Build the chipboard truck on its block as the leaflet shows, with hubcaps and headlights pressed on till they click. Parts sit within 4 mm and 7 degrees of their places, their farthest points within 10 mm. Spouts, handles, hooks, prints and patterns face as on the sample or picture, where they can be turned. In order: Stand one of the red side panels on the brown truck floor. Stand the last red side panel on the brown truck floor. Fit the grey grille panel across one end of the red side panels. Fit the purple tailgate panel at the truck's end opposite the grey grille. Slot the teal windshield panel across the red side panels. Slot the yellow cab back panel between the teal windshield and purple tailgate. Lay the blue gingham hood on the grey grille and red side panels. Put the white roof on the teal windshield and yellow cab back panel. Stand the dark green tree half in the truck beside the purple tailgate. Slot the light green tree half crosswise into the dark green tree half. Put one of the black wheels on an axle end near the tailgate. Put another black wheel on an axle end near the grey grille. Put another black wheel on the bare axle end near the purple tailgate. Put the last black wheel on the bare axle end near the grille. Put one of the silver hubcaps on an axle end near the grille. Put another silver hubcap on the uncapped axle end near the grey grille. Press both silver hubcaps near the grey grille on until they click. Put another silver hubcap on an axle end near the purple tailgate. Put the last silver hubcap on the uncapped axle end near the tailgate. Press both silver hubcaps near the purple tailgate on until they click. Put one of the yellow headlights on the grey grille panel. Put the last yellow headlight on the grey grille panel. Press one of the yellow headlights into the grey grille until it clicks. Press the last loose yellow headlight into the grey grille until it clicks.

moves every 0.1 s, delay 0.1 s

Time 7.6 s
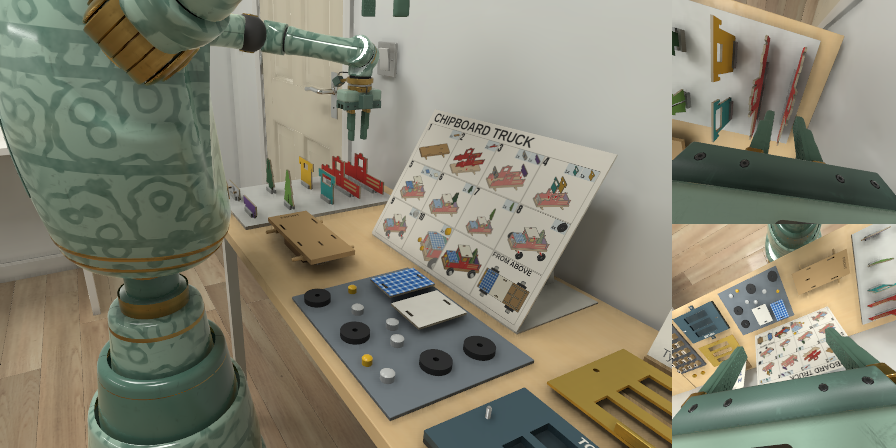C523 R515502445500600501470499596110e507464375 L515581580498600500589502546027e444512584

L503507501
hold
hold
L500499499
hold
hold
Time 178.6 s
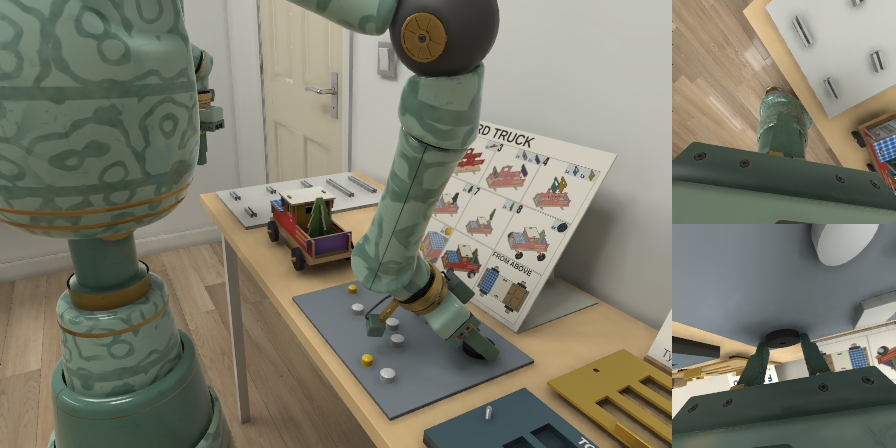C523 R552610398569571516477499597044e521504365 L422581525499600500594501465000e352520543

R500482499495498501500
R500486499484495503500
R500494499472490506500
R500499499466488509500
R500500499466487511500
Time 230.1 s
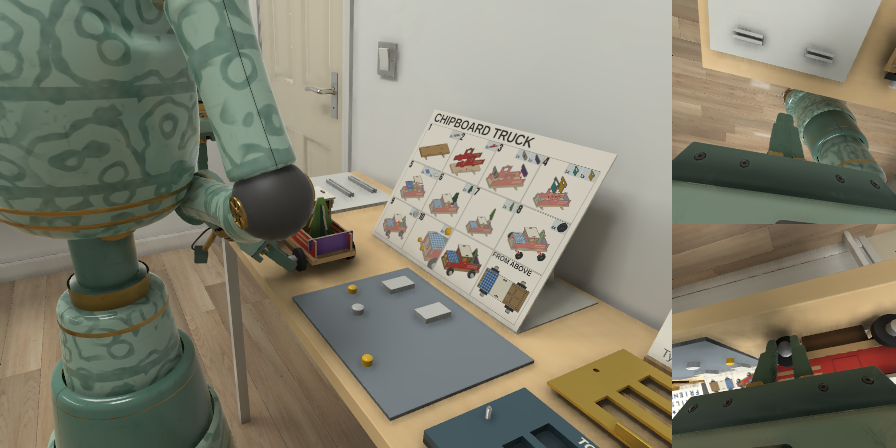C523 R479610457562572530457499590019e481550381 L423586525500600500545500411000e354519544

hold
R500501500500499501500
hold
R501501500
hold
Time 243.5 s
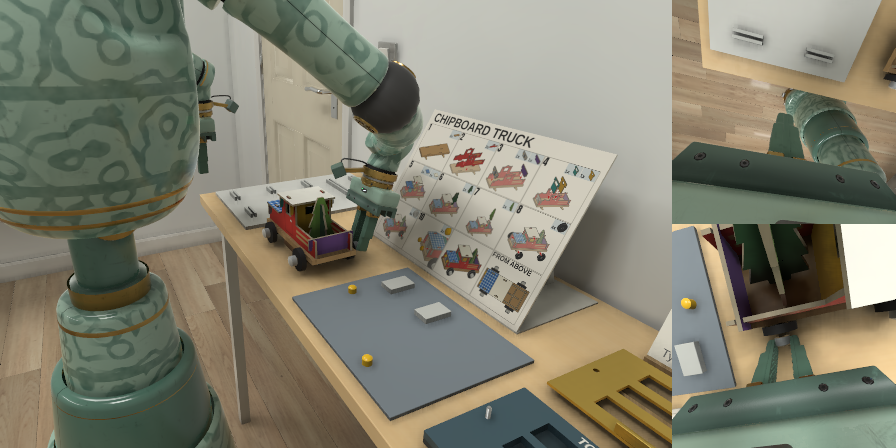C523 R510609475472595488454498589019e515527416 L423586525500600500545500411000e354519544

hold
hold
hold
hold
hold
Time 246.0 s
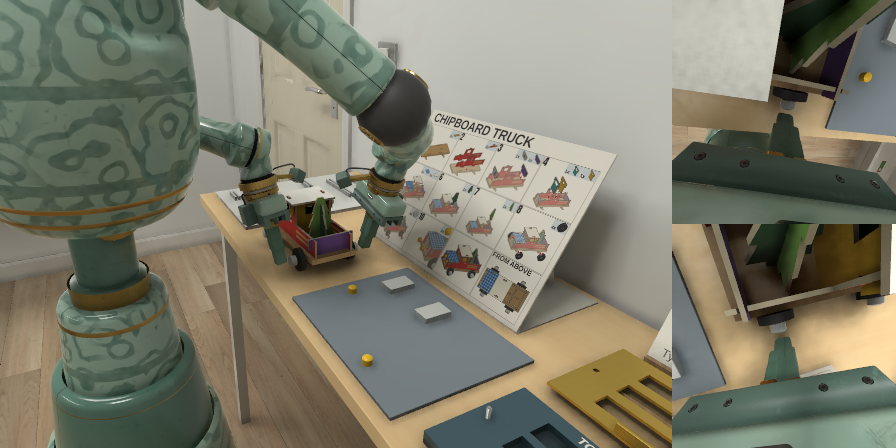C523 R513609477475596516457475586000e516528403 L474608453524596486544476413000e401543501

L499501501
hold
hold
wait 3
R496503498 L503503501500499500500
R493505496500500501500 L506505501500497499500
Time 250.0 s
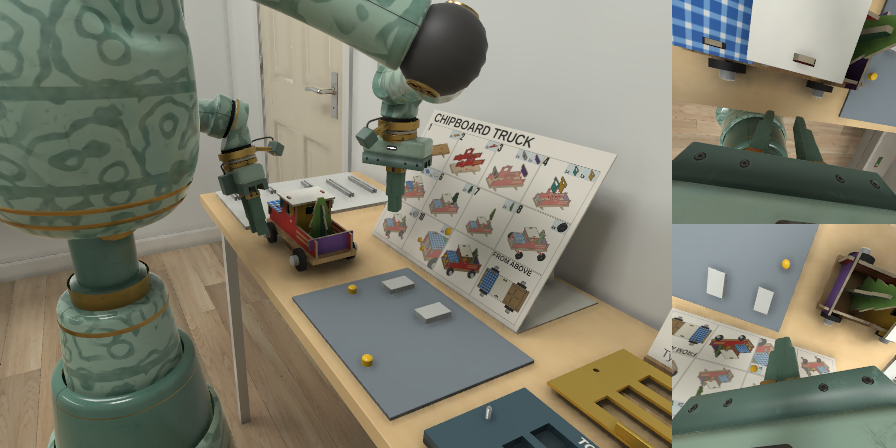C523 R525581457500600500415500552000e526510387 L463598465524596485545475414028e390542514

B500491480
B499485465
R502500497 B499480452
B498476442
B498472434
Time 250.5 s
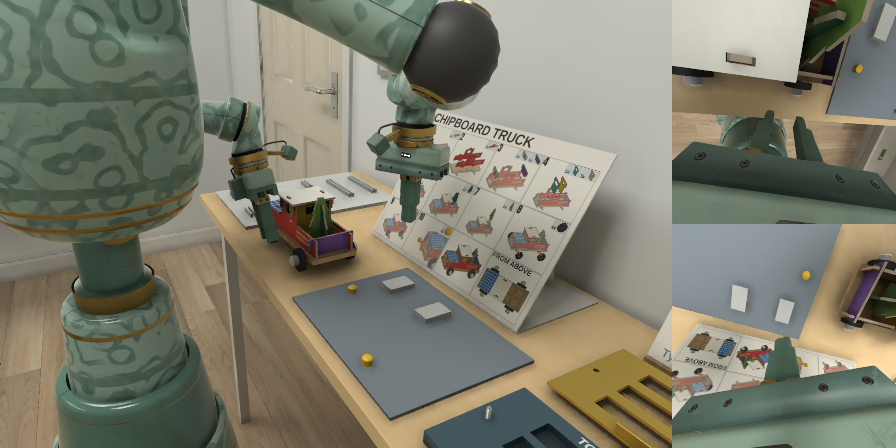C523 R531581441500600499420500560000e525510371 L470598456522596483537475410028e402542511

B498470429
B497469426
B497469426
B498471430
B498473436
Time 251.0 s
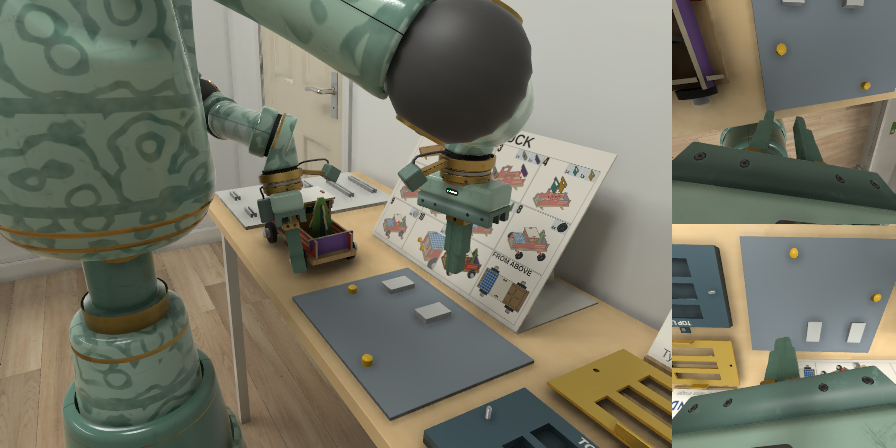C523 R540581396500600500438500579000e516510330 L485598425517596478512475404028e433542497

B498477446
B499482458
B500489472
B500494486
hold
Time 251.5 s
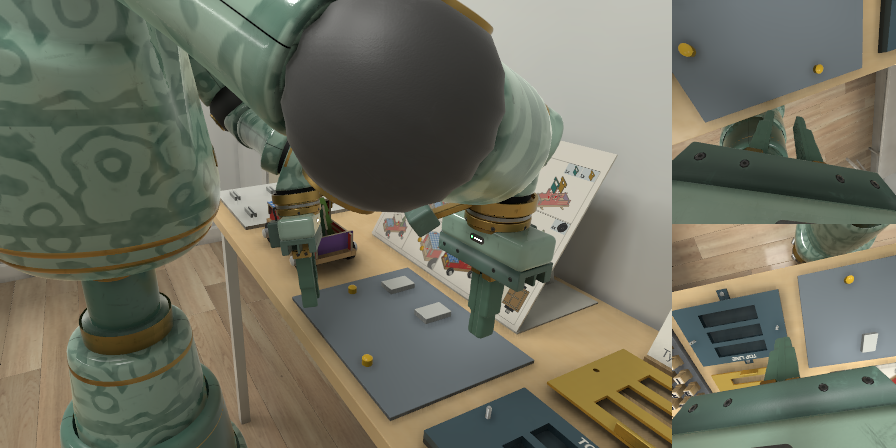C523 R539581363500600500454500589000e503510303 L490598402513596475495476403028e453542483

hold
hold
hold
L506501511503497494500
L513501523507493487500
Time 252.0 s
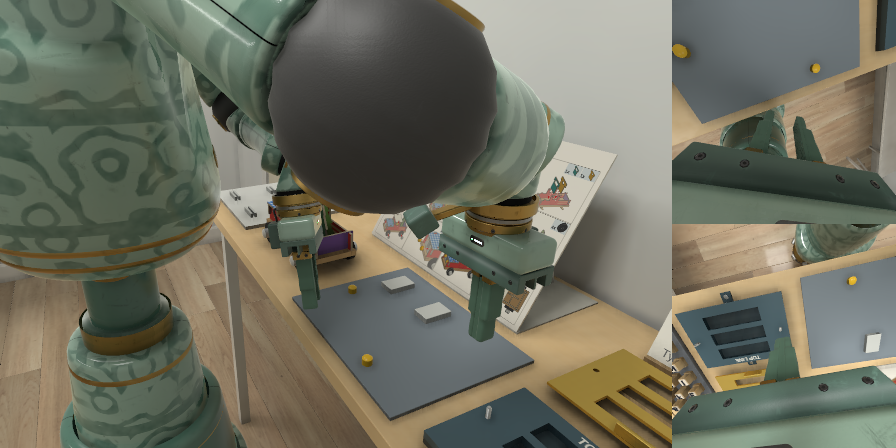C523 R539581362500600500454500589000e503510302 L490598402512596475494475403028e453542482

L518501534510489480500
L522501541511487475500
L523500544512486473500
L524499545511486472500
L522499543511488473500
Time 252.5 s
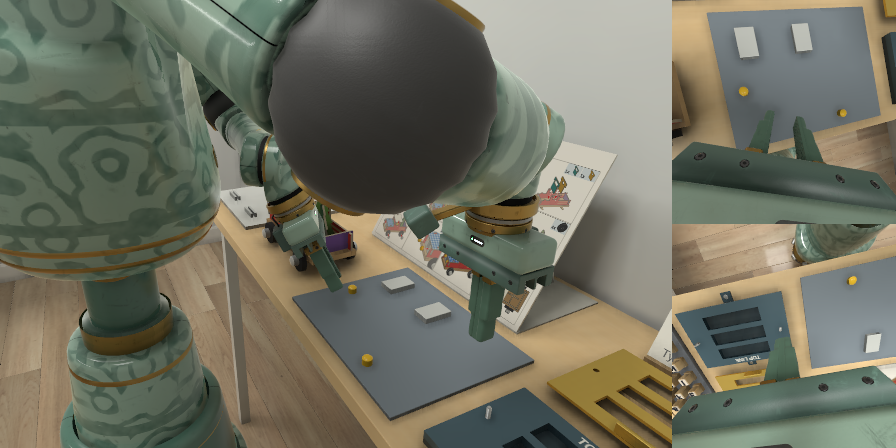C523 R539581362500600500454500589000e503510302 L500598420549587497508492401028e446544489

L519500538510489476500
L511506524506493484500
L504510510502497493500
L501510502501499498500
L500506500
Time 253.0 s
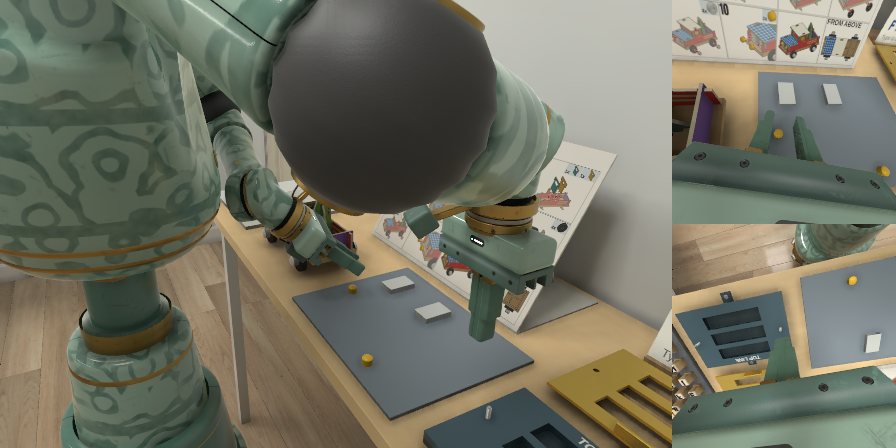C523 R539581362500600500454500589000e503510302 L509601436574565517522500403028e441545491

L499503500
hold
L500500500
hold
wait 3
L497508500
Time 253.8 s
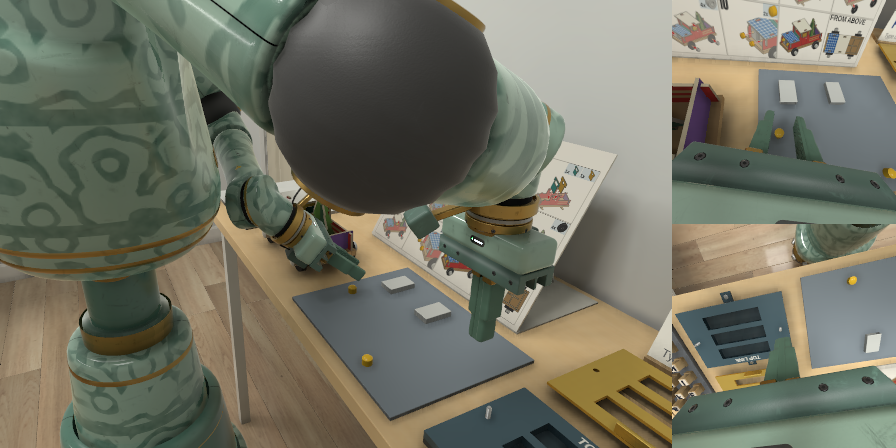C523 R539581362500600500454500589000e503510302 L509603436575564517523500403028e441546491

L496516499
L497517499
L498512499
L499507500
hold
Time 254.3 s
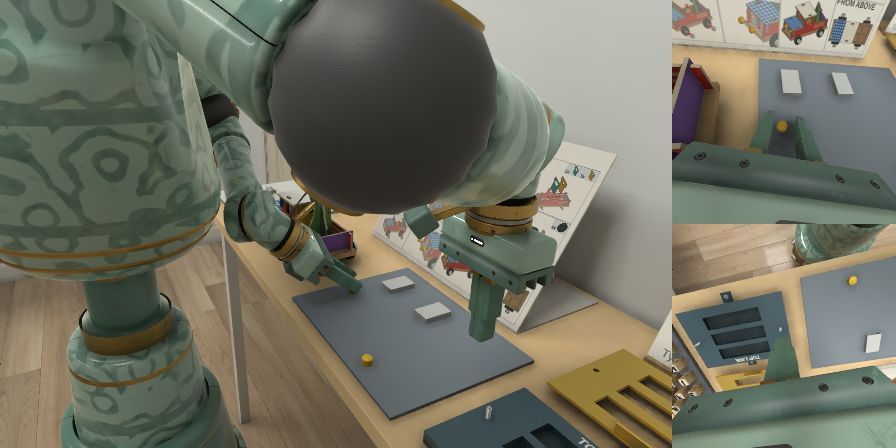C523 R539581362500600500454500589000e503510302 L508609435575564518523500403028e441547488

hold
L500499500500501500472
hold
L500499500500500500500
hold
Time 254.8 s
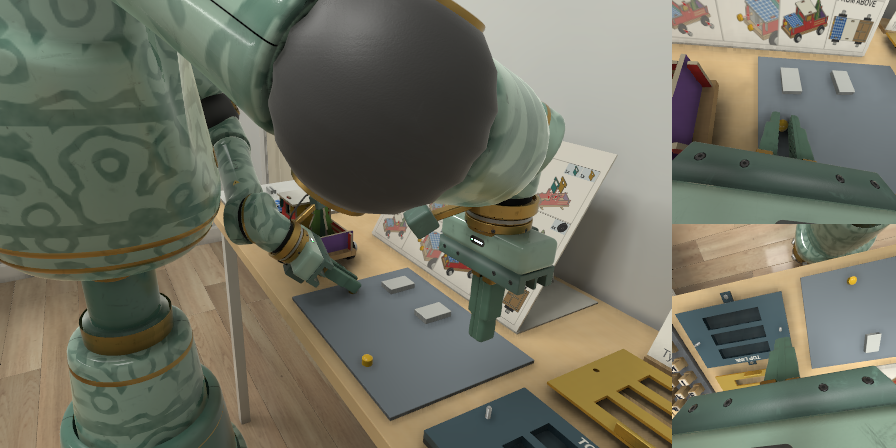C523 R539581362500600500454500589000e503510302 L508610436575564517522500402013e441546488

hold
hold
L500490500
L500478500
L500463501
L500452502499499499500
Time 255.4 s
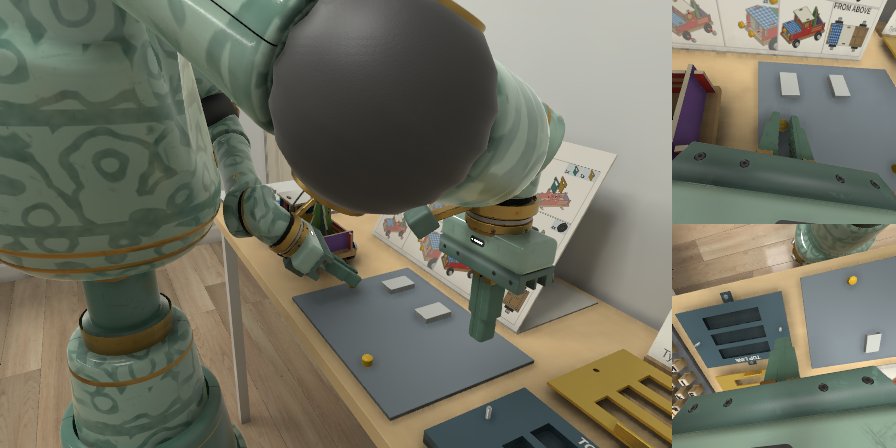C523 R539581362500600500454500589000e503510302 L508605436575564517522500403013e440546490

L500447511495497498500e495492521
L501448524489494496500e492488532
L502462541481491494500
L502479554474488493500
L501489560470487493500
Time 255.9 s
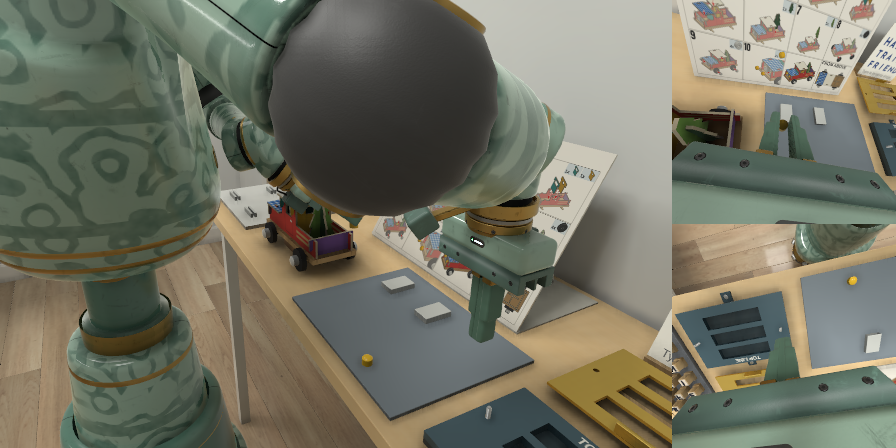C523 R539582362500600500454500589000e503510302 L508581445576563512529483406013e436541505

L499492561469486494500
L493493559469487495500
L486493558468487496500
L478493556467487497500
L472493552468488498500
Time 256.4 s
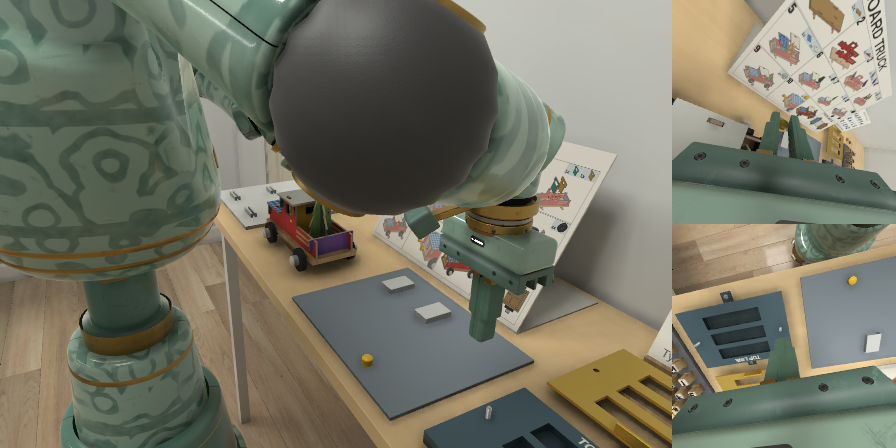C523 R539581362500600500454500589000e503510302 L506576478581558497546433441013e414520530

L468494544470490499500
L467494537473492499500
L470495530477493500500
L475497522482495501500
L480498517486496501500
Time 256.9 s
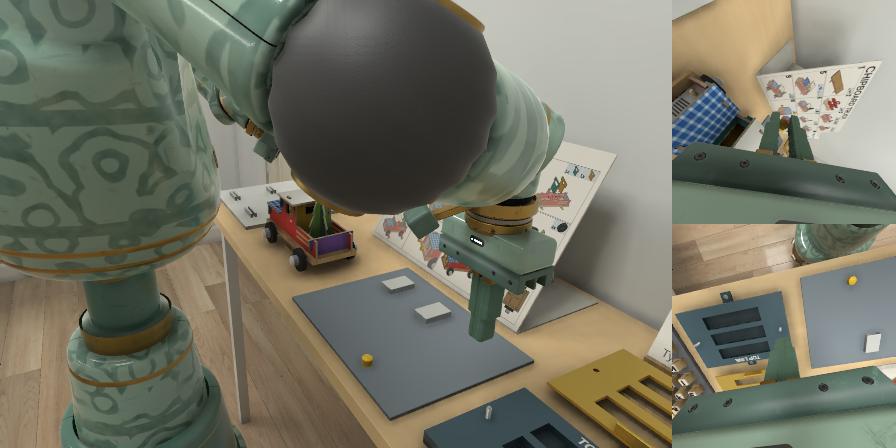C523 R539581362500600500454500589000e503510302 L490573501583552483551415491013e393500537

L482498516487496501500
L482498516487496501500
L481508516486497501500
L479521517484496501500
L481532514485496502500
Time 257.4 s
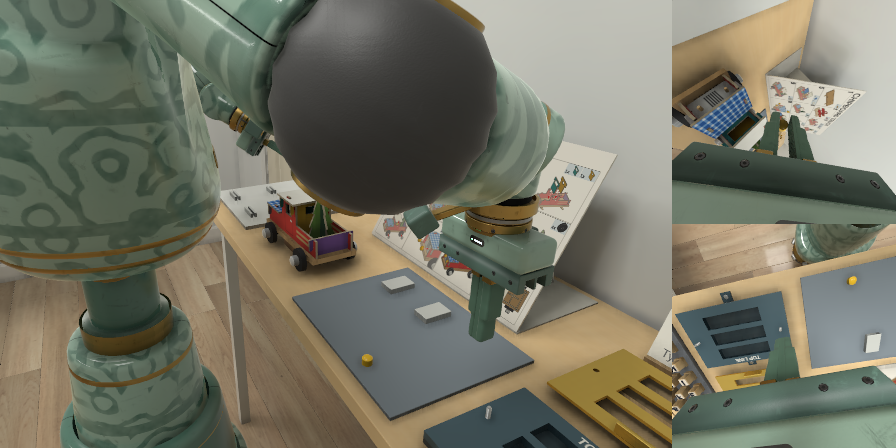C523 R539581362500600500454500589000e503510302 L479573511583550476554417516013e389491538

L489544506491498502500
L498547498
L502537495
L502524495
L501512496500500500500
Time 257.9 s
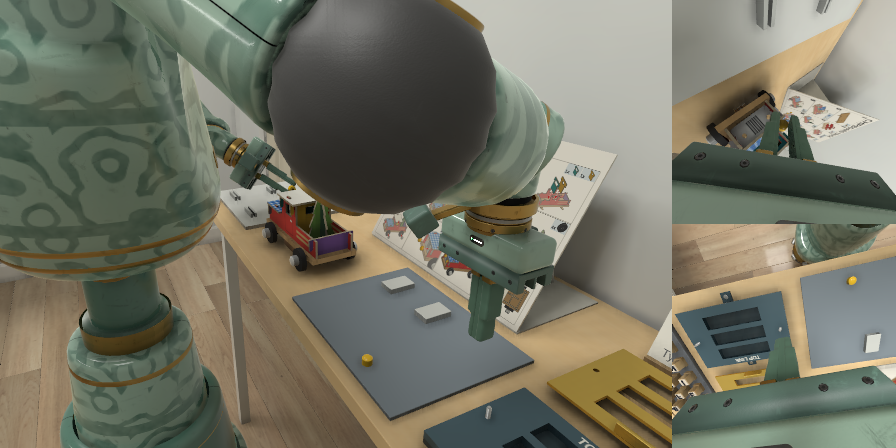C523 R539581362500600500454500589000e503510302 L475594514584547472554421529013e388508533

L500505497
hold
hold
hold
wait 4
L502503498501499501500
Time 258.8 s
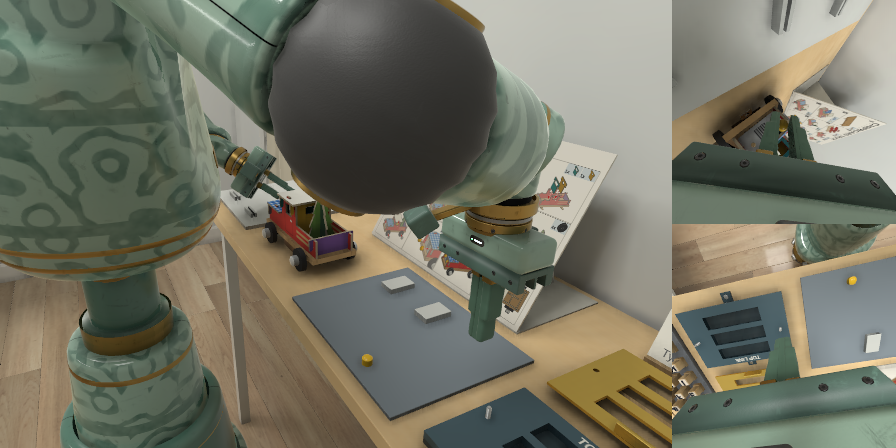C523 R539581362500600500454500589000e503510302 L475598512584547472554421529013e389511532

L504507496502499501500
L503505495
L502502496
hold
L501500499
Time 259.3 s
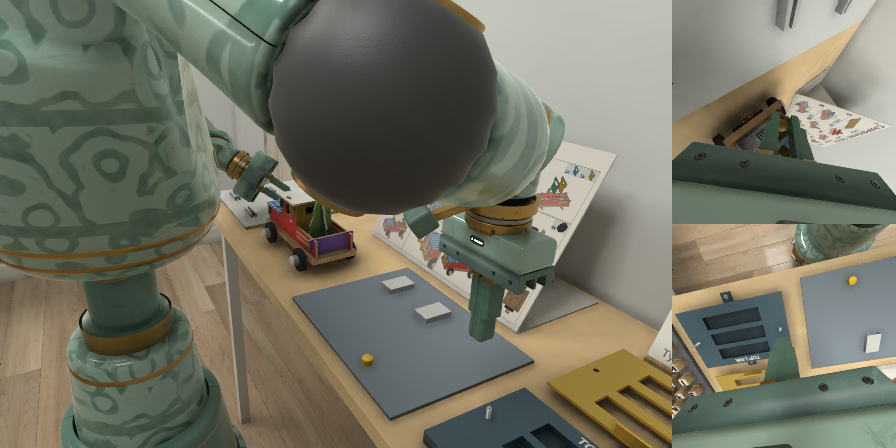C523 R539581362500600500454500589000e503510302 L477600511583549474555421528013e389514531

L500500499
L500500498
hold
L501499499
hold
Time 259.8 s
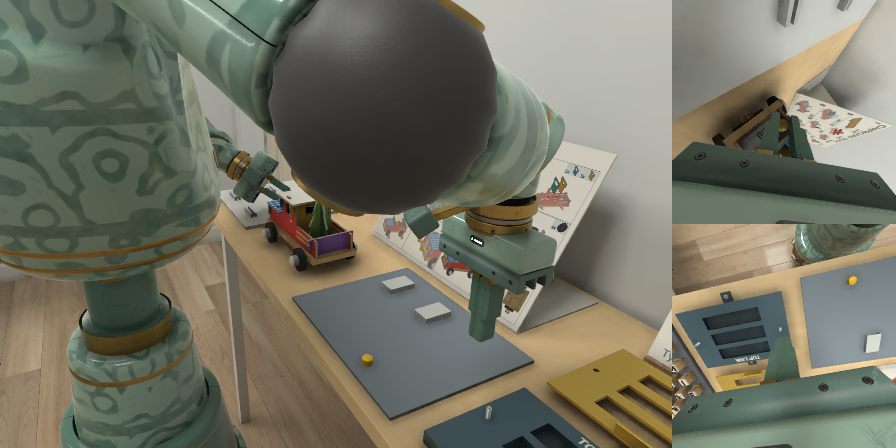C523 R539581362500600500454500589000e503510302 L477600510583549474555421528013e389514530

L501500499
L501500498
L501499497
L501499498
hold
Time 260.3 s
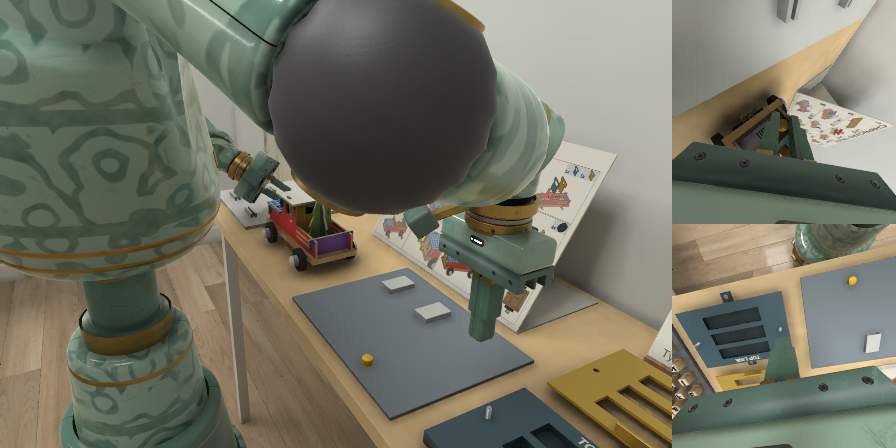C523 R539581362500600500454500589000e503510302 L477600509583549474555421528013e389514530

hold
hold
hold
L500500499500500500510
hold
hold
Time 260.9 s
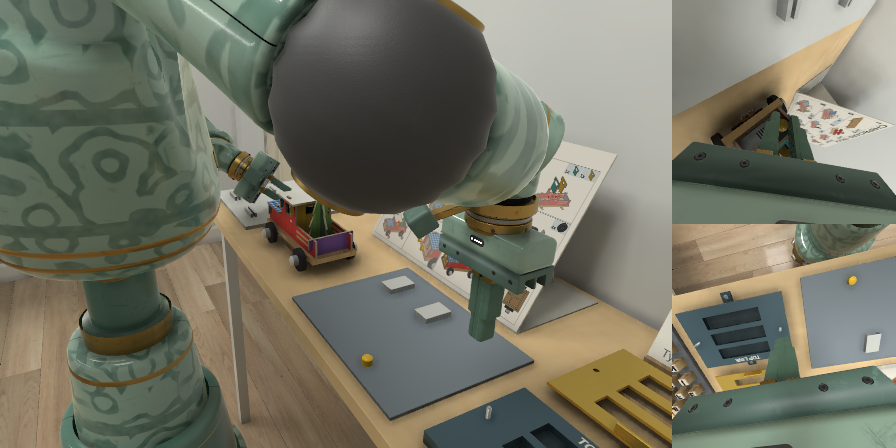C523 R539581362500600500454500589000e503510302 L478600509583549474555421528023e389514530

hold
L497497505
L493493512e496491503
L492479515
L493458512
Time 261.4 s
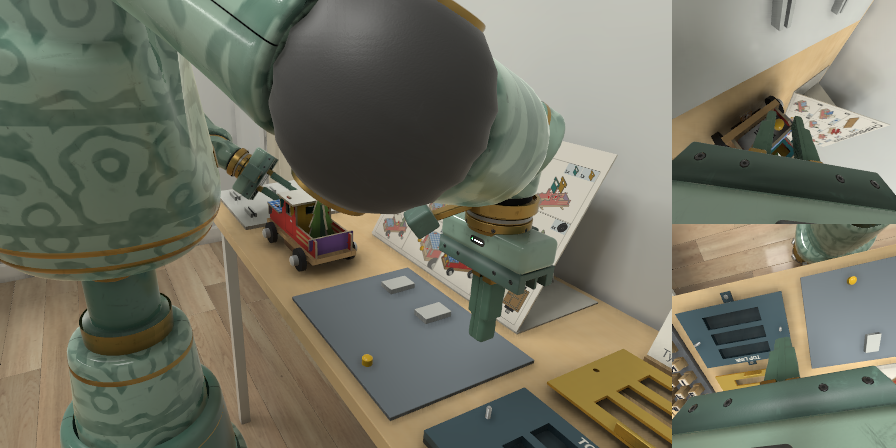C523 R539581362500600500454500589000e503510302 L476597512583549474555421528023e388512531

L495445503502501499500
L495444491505504498500
L493460475511508496500
L491484457517513494500
L489503445522516492500
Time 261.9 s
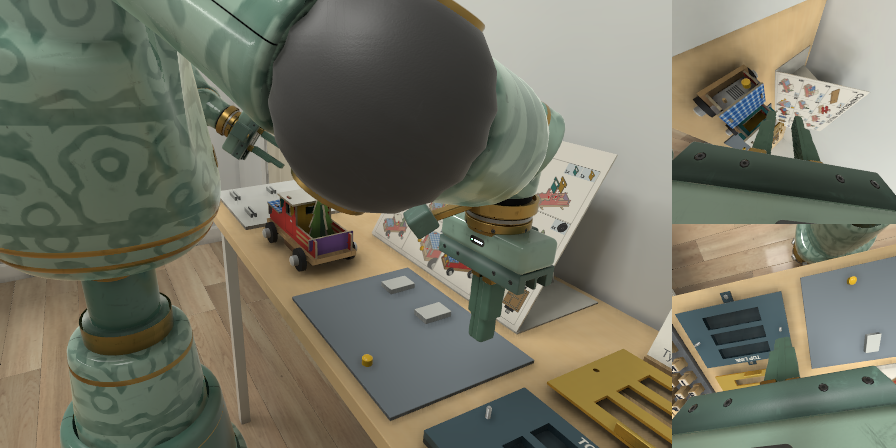C523 R539581362500600500454500589000e503510302 L472574508583549473554417514023e388488539

L488513440523517491500
L488518438524518491503
L490519438524518491500
L494518438524518491500
L498518438524518491500
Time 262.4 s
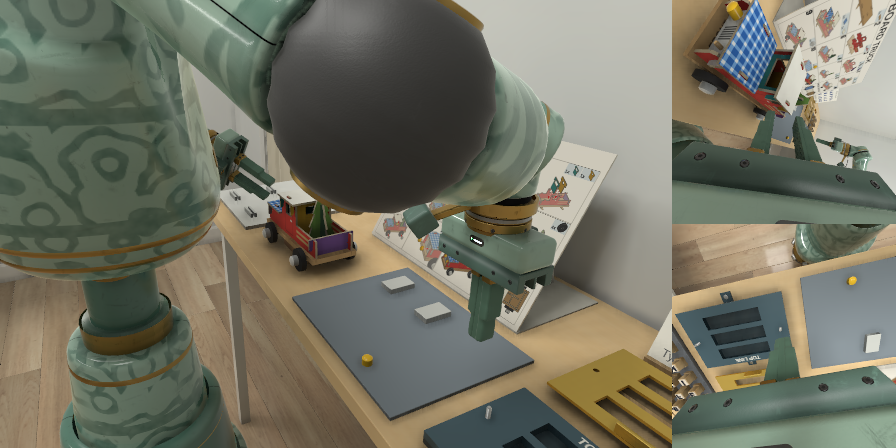C523 R538581362500600500454500589000e503510302 L466582475581548468536414463026e378507529

L504517439524518491500e515542481
L509517440523518491500e525542481
L515516442522518491500
L521514443522517490500
L527513445521516490500
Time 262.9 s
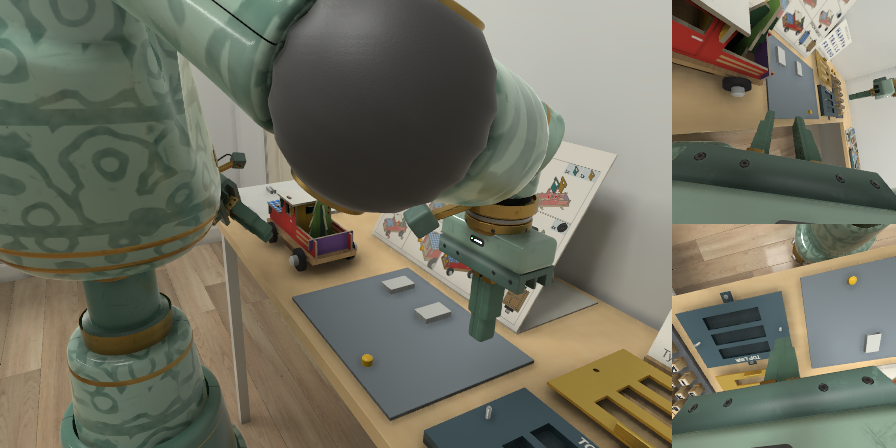C523 R539581362500600500454500589000e503510302 L471591442579548462503435424026e386531517

L532512446519515491500
L535511449518515492500
L537510451518514492500
L539509452518514491500
L539509452517513491500
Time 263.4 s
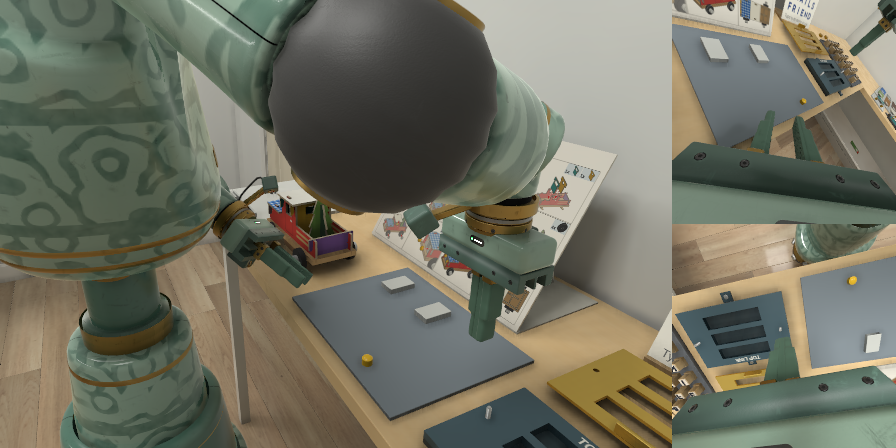C523 R539581362500600500454500589000e503510302 L489596413577548457472466410026e410548499

L538509453516513491500
L537509455516513492500
L531507463513511493500
L522505474509507495500
L513505486506504497500
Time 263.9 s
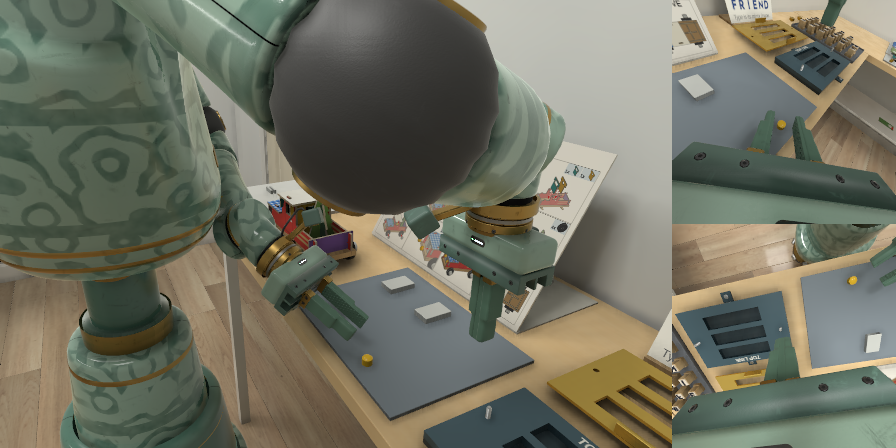C523 R539581362500600500454500589000e503510302 L508601389575548453449496414026e435551478

L505505495
L501505500
hold
hold
hold
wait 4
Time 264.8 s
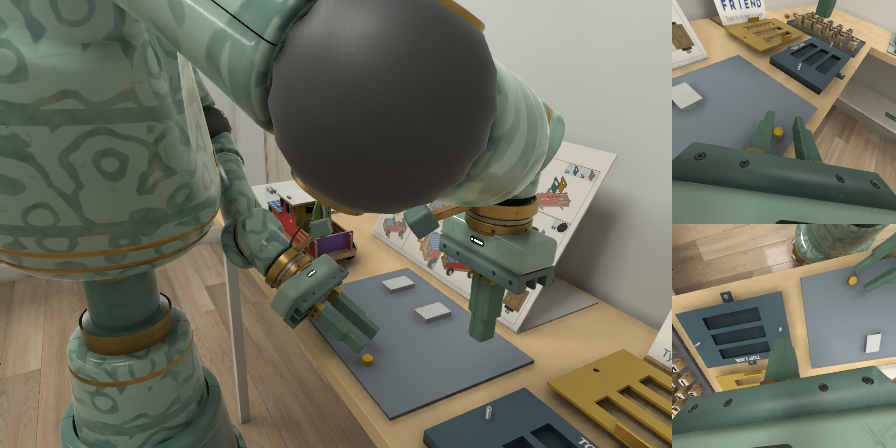C523 R539581362500600500454500589000e503510302 L510603387574548453447500415026e439551473

L500507501
L501514502
L500515501
L499512501
L499506500
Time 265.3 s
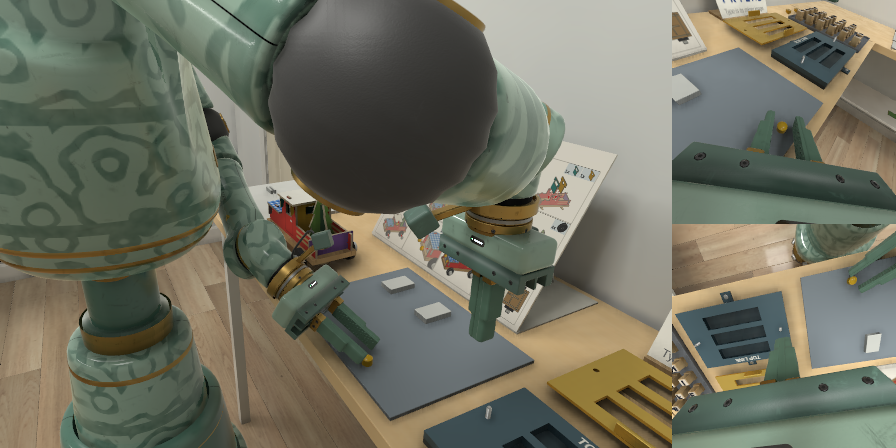C523 R539581362500600500454500589000e503510302 L510608387574548454447500415026e439551472

hold
hold
L500500500500500500473
hold
hold
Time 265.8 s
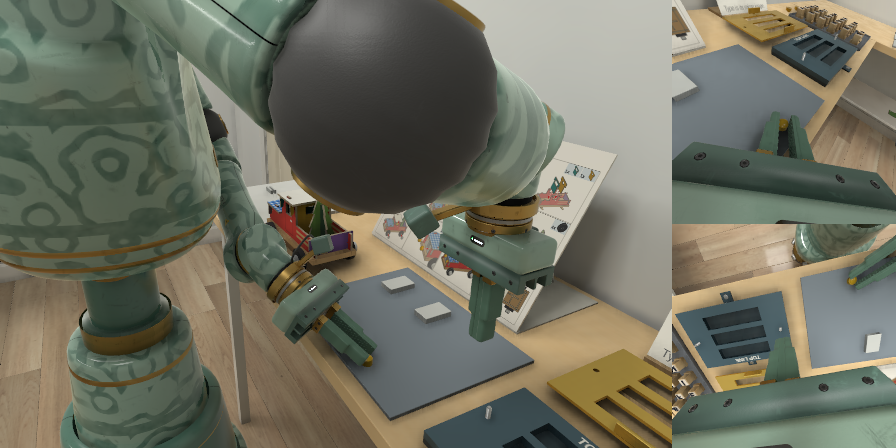C523 R539581362500600500454500589000e503510302 L510609387574548454447500415013e438551471

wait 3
L499489501
L497480504498498501500
L489479520493493503500e488501526
L478483538487487506500
L471484550483483507500
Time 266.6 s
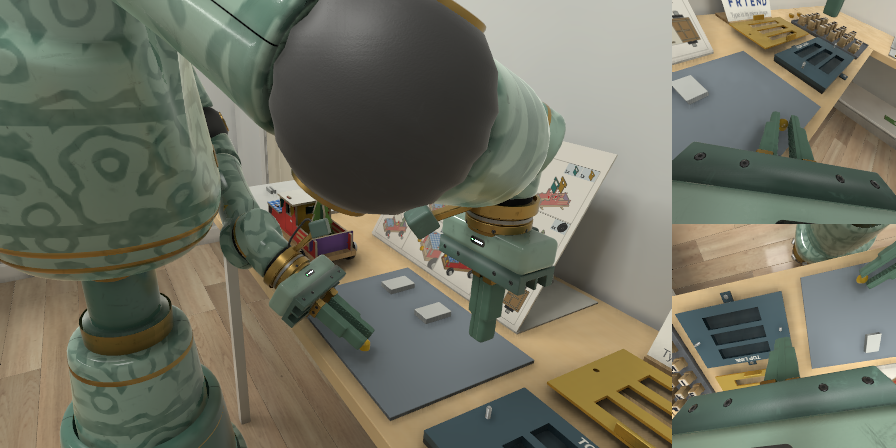C523 R539581362500600500454500589000e503510302 L508603391575548455451495413013e436551477

L469484554481482507500
L469484555480481506500
L469484556480481506500
L470484557480481505500
L470483558479481505500
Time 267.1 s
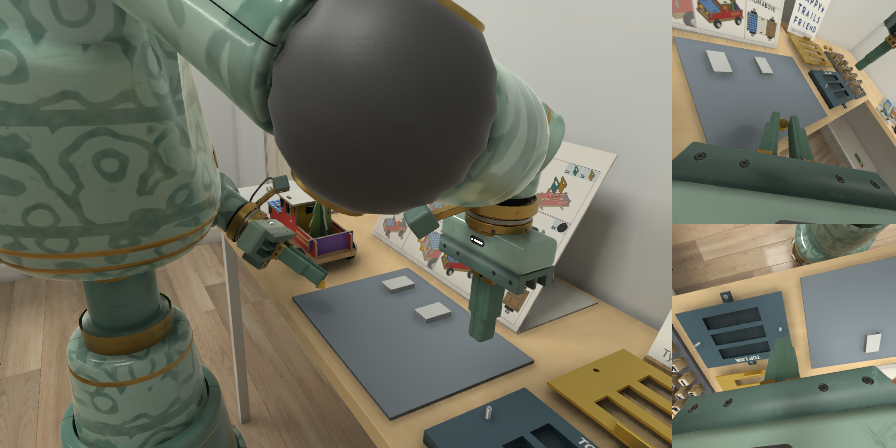C523 R539581362500600500454500589000e503510302 L493594419581546464483460410013e410549497

L472483558478481504500
L475484559478482504500
L477484560478482503500
L478483561478482502500e464462522
L480483562477482502500e471460522
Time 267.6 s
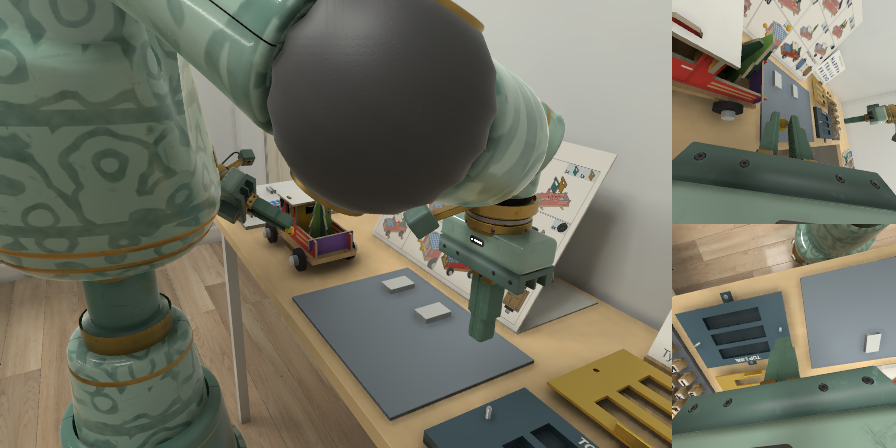C523 R539581362500600500454500589000e503510302 L479586451587542475515428433013e384534512

L482484562477482501500e478458522
L483484563477482501500
L485484563476483500500
L486484563476484500500
L486487561477484499500
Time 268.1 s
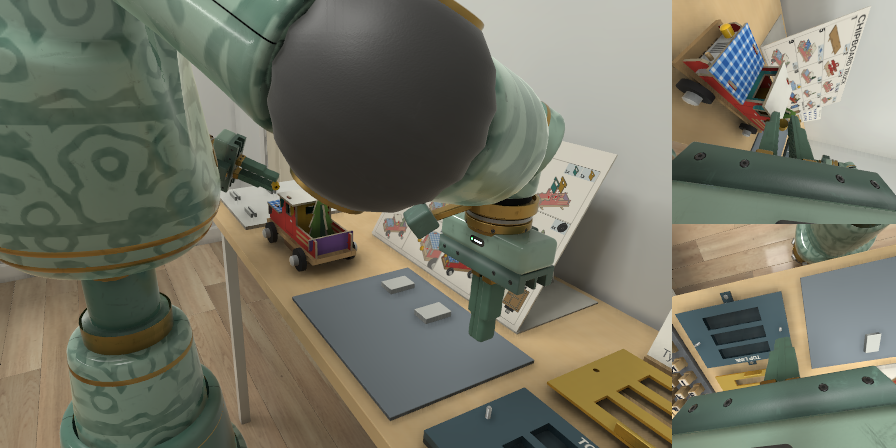C523 R539581362500600500454500589000e503510302 L469577484592537487534409477013e375510525

L488502554479486498500
L491520543482488498500
L495538525489492499500
L499549508
L501543499
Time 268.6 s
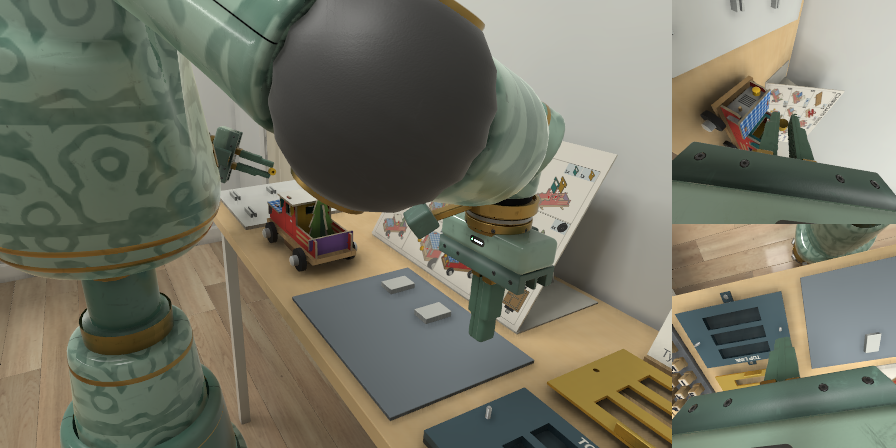C523 R539581362500600500454500589000e502510302 L464583509595532496532407516013e375505528

L501530497
L501517497
L501508497
L500502498
hold
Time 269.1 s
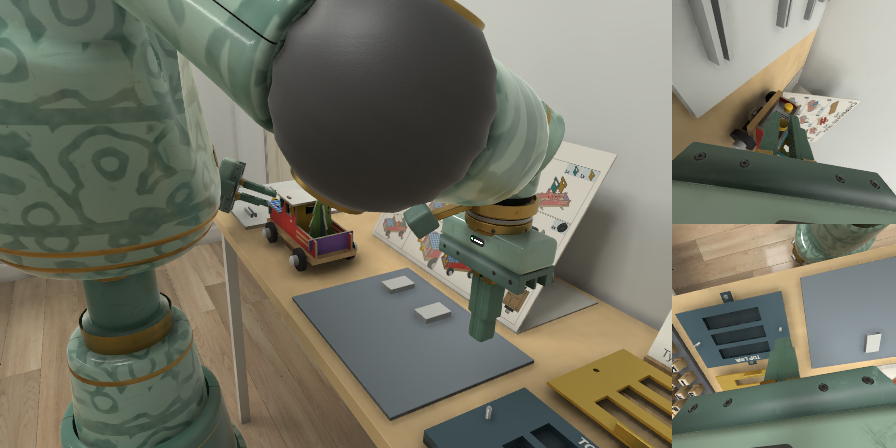C523 R539581362500600500454500589000e502510302 L465597507594533497533407517013e376518521

hold
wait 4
L501503497499500500500
L502506494498500499500
L502505494
L502502497
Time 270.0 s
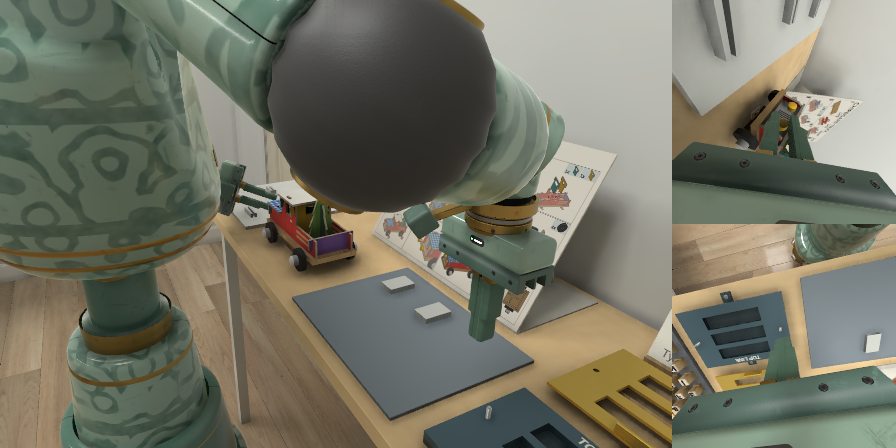C523 R539581362500600500454500589000e503510302 L466599506595532496532407518013e376520520

hold
L500500499
hold
L500500498
L500499498
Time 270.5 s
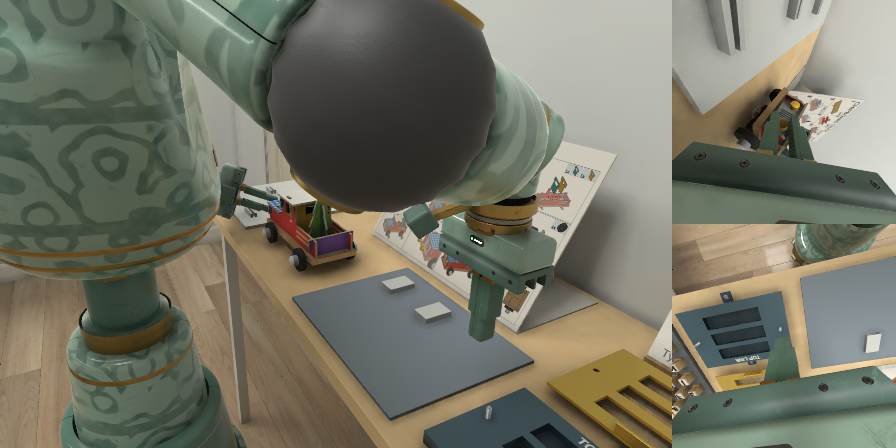C523 R539581362500600500454500589000e503510302 L466599505595532496532407518013e376521520

L501499498
hold
L501500499
L501500498
L501500497
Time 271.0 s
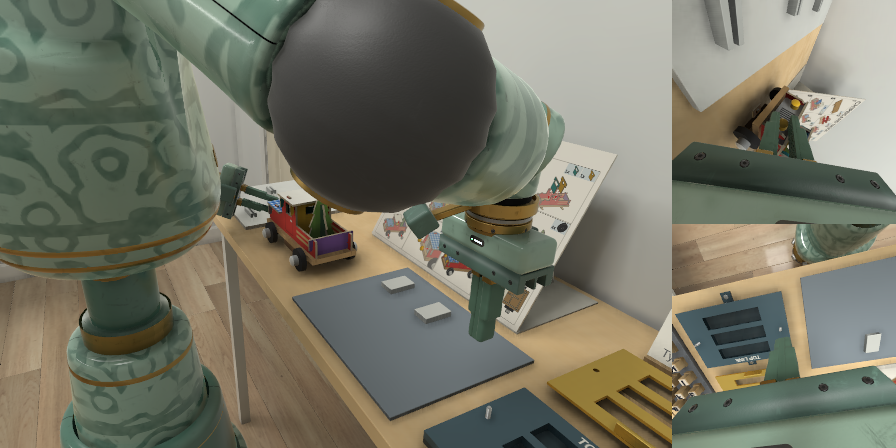C523 R539581362500600500454500589000e502510302 L467599504595532496532407518013e376521519

hold
hold
hold
hold
hold
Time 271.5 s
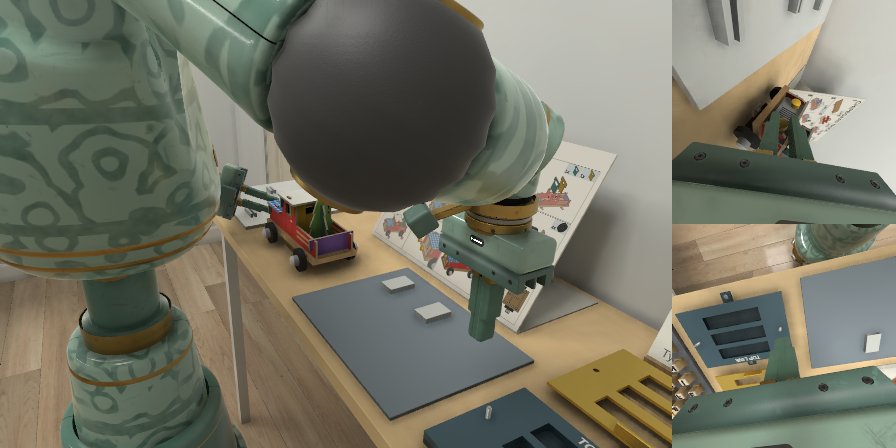C523 R539581362500600500454500589000e503510302 L467599504595532496532407518013e376521519

hold
R495501511501494500500 L500500499500500500510
R489503525502488501500 L499500501
R484505539502481501500 L494500510
R480506550503475501510 L490500519499500502500
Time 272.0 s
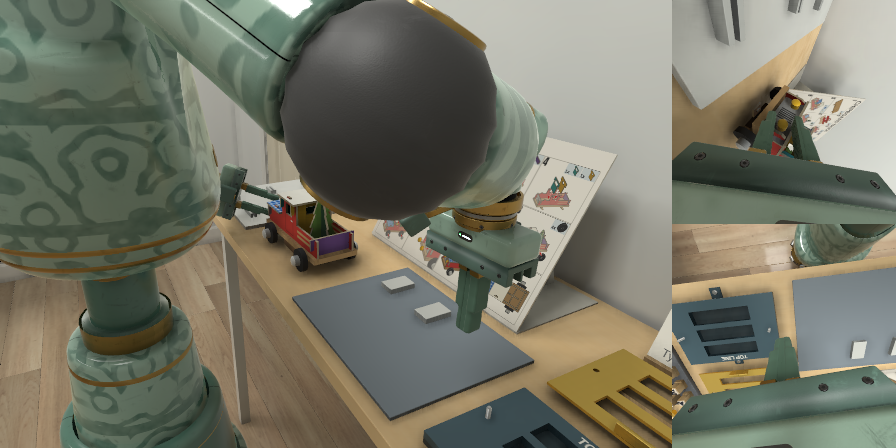C523 R536582369499600501444498583000e503512305 L466599504595532497532407518023e376521519

R476507557504472501509 L492500518498498512500
R476507556504472501512 L496500512497496521500
R481506545503478500500 L499499504497496522500
R486504534503483500500 L501498499497496519500
R488503528503486500500 L502498497498497517500e515484517
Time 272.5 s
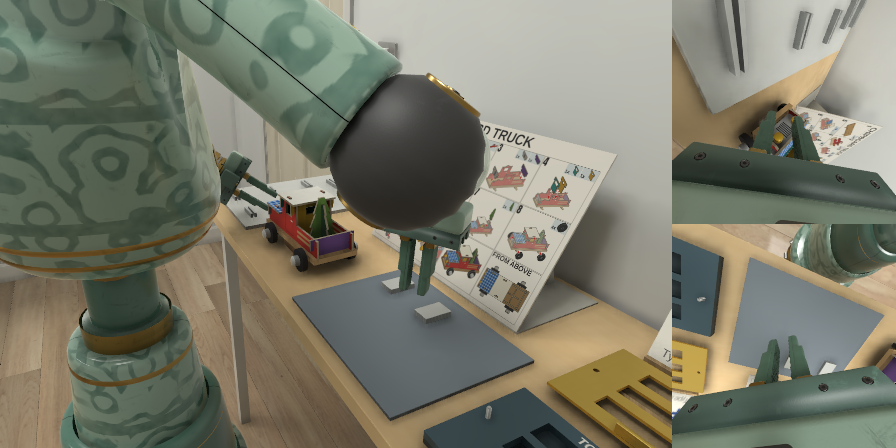C523 R525586397496600506413494549015e509521323 L464599511583556499555420524023e375512525

R488503528503486500508 L501499497498497517494
R487504531503485499500 L500500501498496519500
R486504534503483499500 L498499501498495521500
R484505536503482500508 L497498501499494522491
R483505540504481499500 L497498500498493524500e523494509
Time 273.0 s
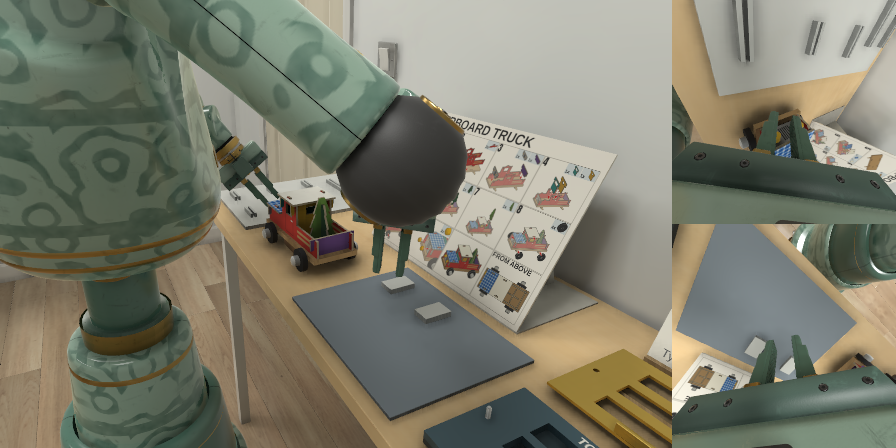C523 R518588413495599510403493521031e510526335 L465598509559580502576443532007e387503534

R482505543504479499500 L498498499498492526500
R480506547504477499503 L498496498499492528493
R478506552505475498500 L497495496499491531500
R476506555506473497500 L497496496499491531500
R477506554506473497500 L499502497500494522500
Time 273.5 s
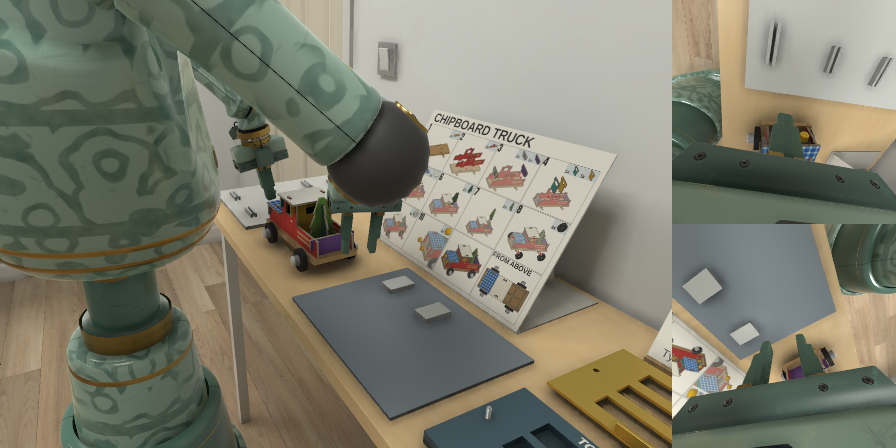C523 R507592439492599514402495479034e507530357 L464596508513599505589486544000e399505537

R481507547505477498500 L500508498500496512500
R488510529504487499500 L499509499500498505500
R494512512502494499500 L500506499
R499511502
R500506500
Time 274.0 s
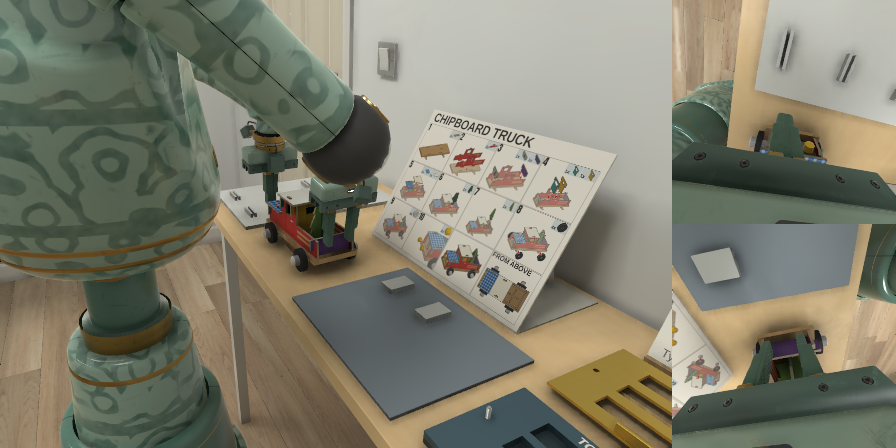C523 R500597456490598518413500451034e501531375 L463599508496600505588501548000e407513534

hold
R500500499
R500500499
hold
hold
hold
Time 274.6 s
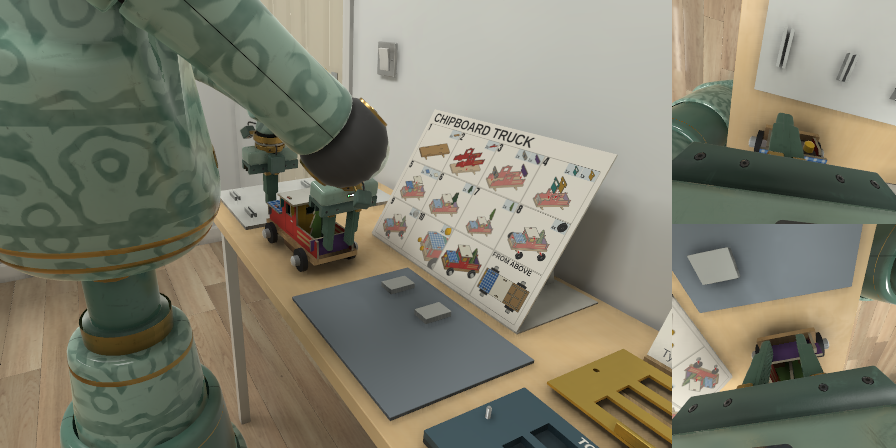C523 R500598456490598518412500452034e500532375 L463599508496600505588501548000e407513534

hold
R498500501501502501500 L502501496
R496501502502503501500 L504502492500499500500
R497501502 L504502491
L503501493
R499499501 L502500495
